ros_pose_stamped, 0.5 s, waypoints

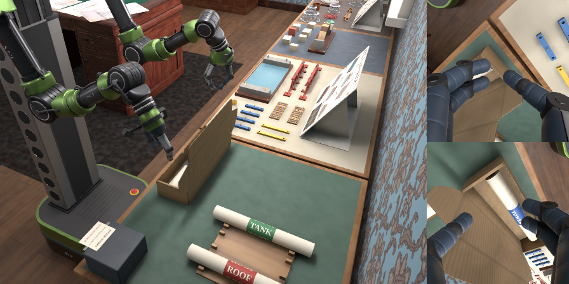R 591 -186 195, 9 20 -98, -88 47 1, 58, tips 0 -39 146, 12 36 147, -12 36 147. L 578 220 200, -3 -21 -98, 71 69 -17, 14, tips 0 15 143, 12 -17 145, -12 -17 145. Base. Camera 1053 -827 843, -33 71 -62, 90 43 2
right_pose: {position: {x: 0.5907, y: -0.1855, z: 0.1954}, orientation: {x: -0.513, y: 0.852, z: 0.060, w: 0.092}}
right_gripper: {position: 0.0581}
right_thumb: {thumb_x: 0.0000, thumb_y: -0.0393, thumb_z: 0.1459}
right_index: {index_x: 0.0115, index_y: 0.0363, index_z: 0.1468}
right_middle: {middle_x: -0.0115, middle_y: 0.0355, middle_z: 0.1466}
left_pose: {position: {x: 0.5783, y: 0.2201, z: 0.2004}, orientation: {x: 0.382, y: 0.918, z: -0.103, w: 0.025}}
left_gripper: {position: 0.0145}
left_thumb: {thumb_x: 0.0000, thumb_y: 0.0149, thumb_z: 0.1433}
left_index: {index_x: 0.0115, index_y: -0.0169, index_z: 0.1452}
left_middle: {middle_x: -0.0115, middle_y: -0.0165, middle_z: 0.1452}
base: {forward: 0.0000, left: 0.0000, turn_left: 0.000}

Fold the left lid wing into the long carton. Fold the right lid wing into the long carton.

right_pose: {position: {x: 0.6687, y: -0.2233, z: 0.1773}, orientation: {x: -0.527, y: 0.845, z: 0.048, w: 0.074}}
right_gripper: {position: 0.0236}
right_thumb: {thumb_x: 0.0000, thumb_y: -0.0147, thumb_z: 0.1410}
right_index: {index_x: 0.0115, index_y: 0.0150, index_z: 0.1438}
right_middle: {middle_x: -0.0115, middle_y: 0.0153, middle_z: 0.1437}
left_pose: {position: {x: 0.6682, y: 0.1617, z: 0.1768}, orientation: {x: 0.527, y: 0.846, z: -0.045, w: 0.070}}
left_gripper: {position: 0.0236}
left_thumb: {thumb_x: 0.0000, thumb_y: 0.0207, thumb_z: 0.1456}
left_index: {index_x: 0.0115, index_y: -0.0201, index_z: 0.1469}
left_middle: {middle_x: -0.0115, middle_y: -0.0196, middle_z: 0.1469}
